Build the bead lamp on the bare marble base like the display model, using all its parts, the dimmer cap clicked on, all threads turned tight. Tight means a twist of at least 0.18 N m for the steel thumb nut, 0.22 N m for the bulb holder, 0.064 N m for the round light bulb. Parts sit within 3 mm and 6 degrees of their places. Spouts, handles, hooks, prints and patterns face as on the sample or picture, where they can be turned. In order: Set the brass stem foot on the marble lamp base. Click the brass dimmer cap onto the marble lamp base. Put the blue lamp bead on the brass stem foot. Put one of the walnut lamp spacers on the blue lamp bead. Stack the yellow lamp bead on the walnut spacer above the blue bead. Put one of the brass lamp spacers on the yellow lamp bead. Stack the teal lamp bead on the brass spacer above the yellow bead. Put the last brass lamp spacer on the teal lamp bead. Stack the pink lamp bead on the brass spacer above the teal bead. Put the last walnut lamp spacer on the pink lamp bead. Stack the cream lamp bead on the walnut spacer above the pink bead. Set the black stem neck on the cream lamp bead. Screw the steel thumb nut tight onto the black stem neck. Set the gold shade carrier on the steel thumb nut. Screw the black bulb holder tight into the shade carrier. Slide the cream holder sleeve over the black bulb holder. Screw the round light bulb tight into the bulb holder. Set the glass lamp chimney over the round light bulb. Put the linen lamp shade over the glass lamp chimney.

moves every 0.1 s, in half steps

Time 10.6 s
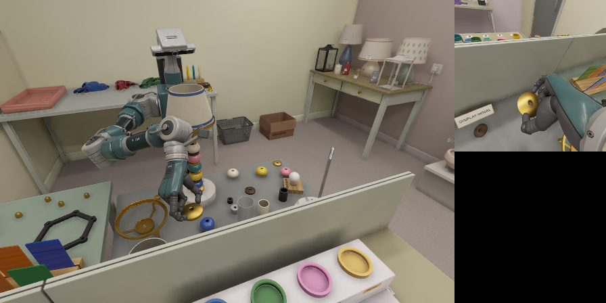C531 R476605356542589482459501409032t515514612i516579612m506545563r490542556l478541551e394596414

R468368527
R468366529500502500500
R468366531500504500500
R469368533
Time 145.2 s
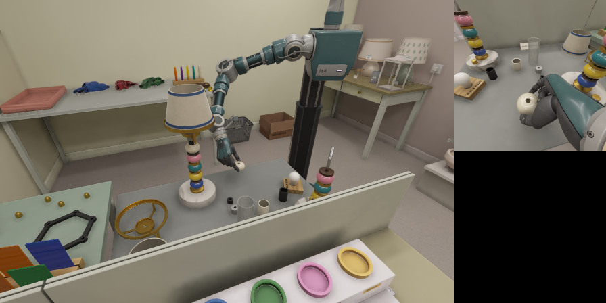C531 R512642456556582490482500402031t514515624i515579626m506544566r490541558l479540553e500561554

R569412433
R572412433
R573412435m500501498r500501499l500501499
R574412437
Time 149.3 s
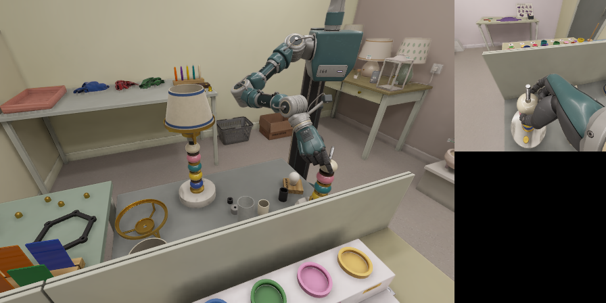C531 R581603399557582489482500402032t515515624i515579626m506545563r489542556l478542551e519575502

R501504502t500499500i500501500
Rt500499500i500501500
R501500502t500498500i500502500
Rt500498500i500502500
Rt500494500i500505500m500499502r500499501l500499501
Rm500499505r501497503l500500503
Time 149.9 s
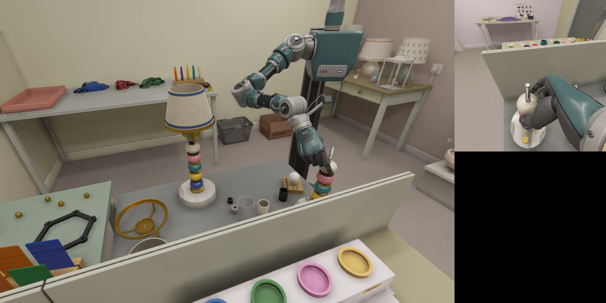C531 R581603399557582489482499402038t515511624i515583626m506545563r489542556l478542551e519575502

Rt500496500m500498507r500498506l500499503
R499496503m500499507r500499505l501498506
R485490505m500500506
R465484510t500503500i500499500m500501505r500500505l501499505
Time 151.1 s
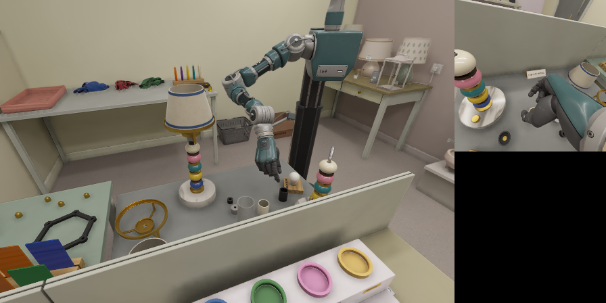C531 R542621410536592488469500405021t515521624i515572625m506543574r490541565l479539559e508569519

R387560533504510518500t500499500i500501500m500500501r500500501l500501500
R387560533506510517500t500498501m500500501
R390562534505510515500
R394564534505510515500
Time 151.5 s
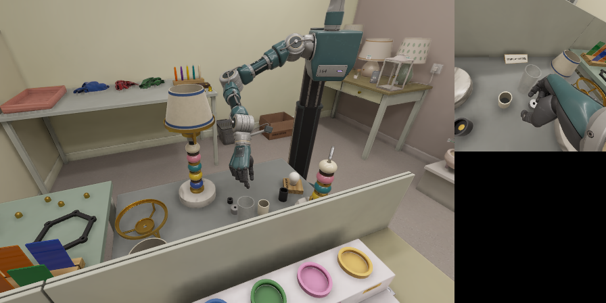C531 R517634416524596489462499407022t515521624i515572625m506543574r490541566l478539559e505568524

R408568530504508513500
R426568523505506511500
R456558515504504507500
R481544507
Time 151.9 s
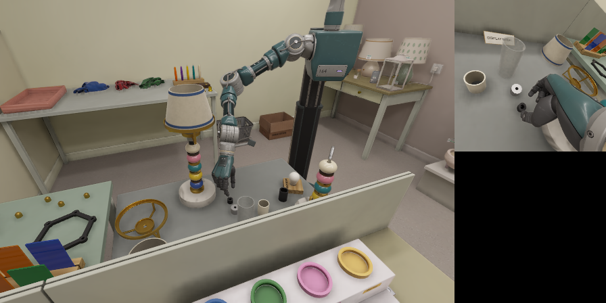C531 R501648421517598492458500409022t515520624i515573625m506543574r490541566l478539559e506571525

R495524503
hold
hold
hold
hold
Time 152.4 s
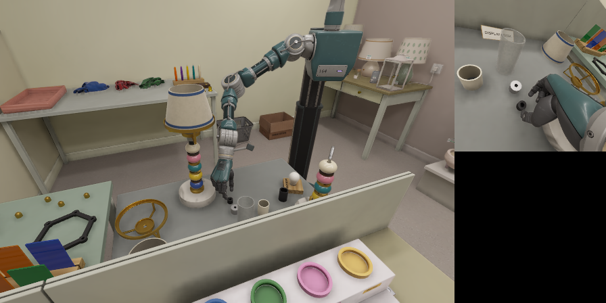C531 R500652421516598492458499409022t515520624i515573625m506543574r490541566l478539559e508572524

R505514502
R509532500t500504500i500498500
R511540499t500506500i500496500
R510532497t500506500i500495500
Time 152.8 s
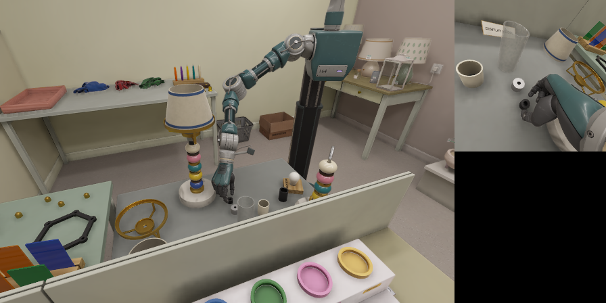C531 R501657420516598492458499409019t515523625i515572625m506543574r490541566l478539559e510575522

R507518501t500505500i500495500
Rt500504500i500495500
Rt500504500i500495500
Rt500504500i500495500
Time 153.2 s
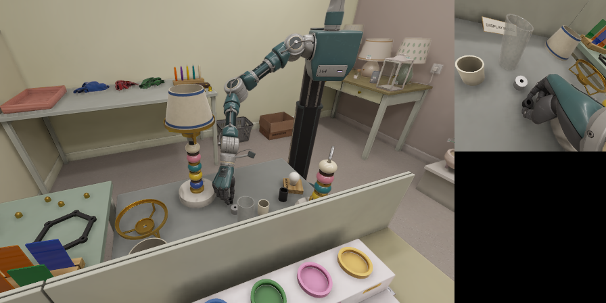C531 R501660420516598492458499409010t515529625i516566626m506543574r490541566l478539559e511577521

Rt500504500i500497500
Rt500505498i500494498r500500499
Rt501512496i501488496m500500497r500500497l501500498
Rt501517494i502483494
R503496501m500500497r500500497l501500497
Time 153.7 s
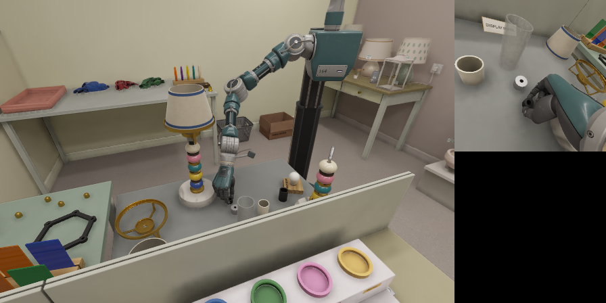C531 R501660420516598492458499409008t515531624i515564625m506544572r490541564l479540558e511577521

R504480503m500500497r500500497
R507458505m500500497l501500498
R520434508i503484495m500500497r500500497l500500498e474464519
R537416507
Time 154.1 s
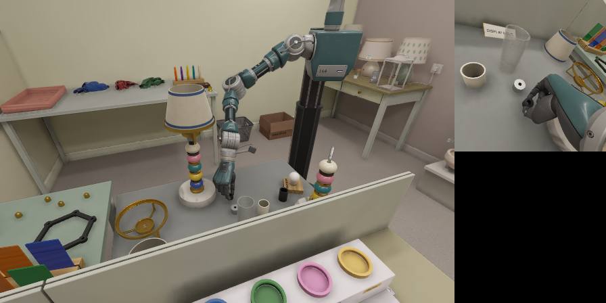C531 R502655421516598492458499409008t515531624i515564625m506544569r490541562l479540556e508573524

R558404496m500500497r500500497l500500498
R578404486
R588404475t502516495m500500497r500501497l500501498
R587406468
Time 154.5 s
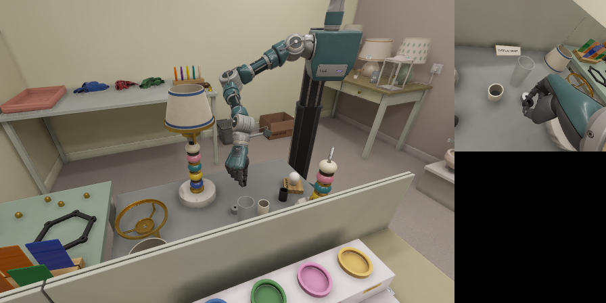C531 R517633418516598492458499409008t515531624i516564625m506544566r490541558l479540553e505568525

R588408466m500501497l500501498
R591410467
R593410468r500501499l500501499
R594410469
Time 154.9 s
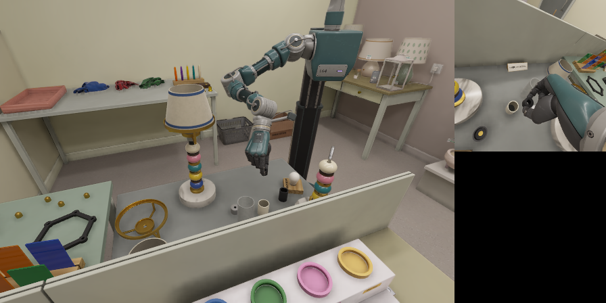C531 R535615411516598492458499409008t515531624i516564625m506545563r490541557l478541551e508568516

R593410472e526494436
R594412474
R595412476
R597414479
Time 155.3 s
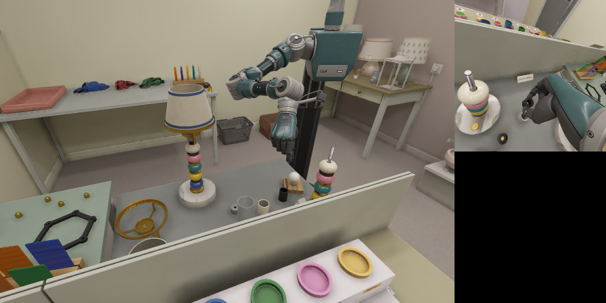C531 R554596405516598492458499409008t515531624i516564625m506545563r490542556l478542551e515567502

R598416481
R598422481
R590436483
R576454487
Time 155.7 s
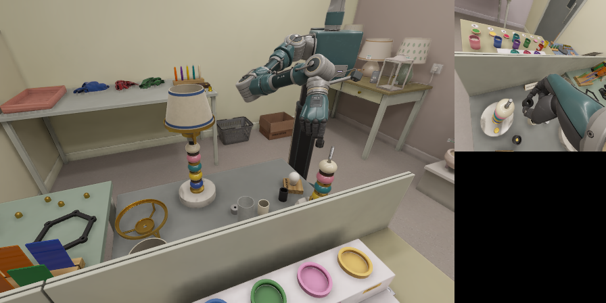C531 R574581401516598492458499409008t515531624i516564625m506545563r490542556l478542551e526564487

R555482493e532490466
R536504496e519498484
R517510498
hold
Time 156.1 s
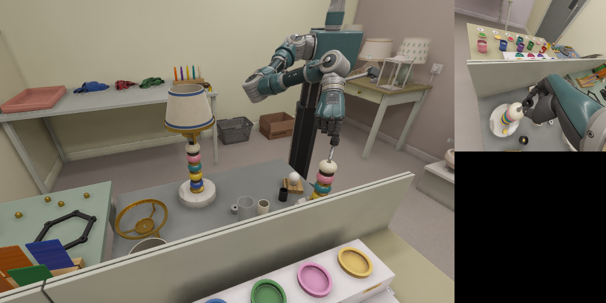C531 R582580400516598492458500409008t515531624i516564625m506545563r490542556l478542551e531563483

R502500504498502501500
hold
hold
R503500501
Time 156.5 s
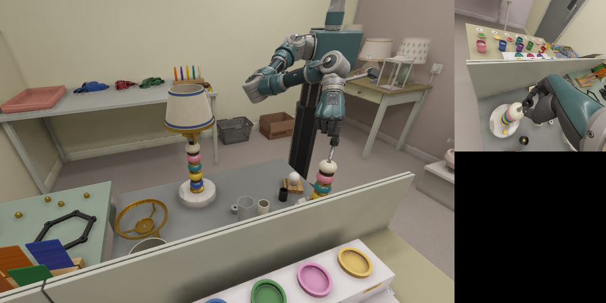C531 R582580400516598491457499410008t515531624i516564625m506545563r490542556l478542551e531564483

R503504501
R503508501499498503500
R504510503
R502508504
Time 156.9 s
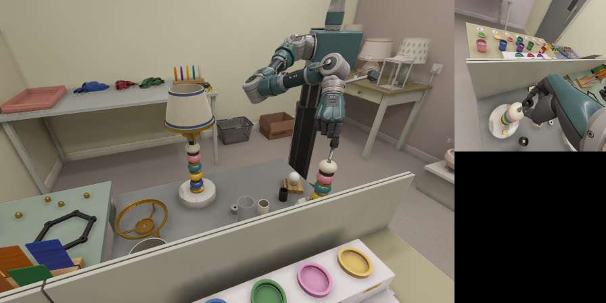C531 R582581399515598491458498409008t515531624i516564625m506545563r490542556l478542551e531564483

R501508502
R501508502
R504506503
hold
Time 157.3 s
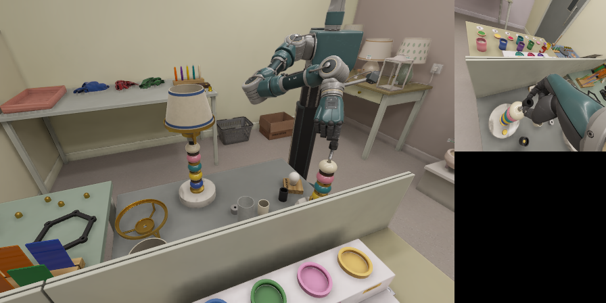C531 R582583400515598491458498409008t515531624i516564625m506545563r490542556l478542551e531565484

R503500501t503516495r499501499
hold
hold
R504514503
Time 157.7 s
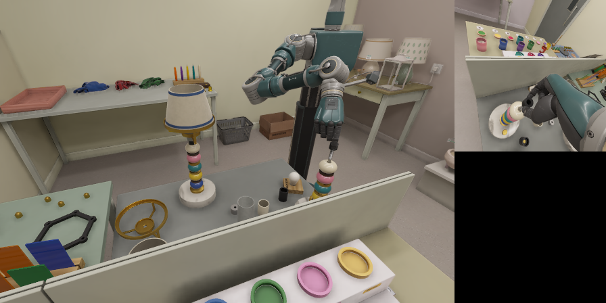C531 R582583399515598491458498409008t516531624i516564625m506545563r489543556l478542551e531565484

R504532503
R502548504
R501550502
R501542502
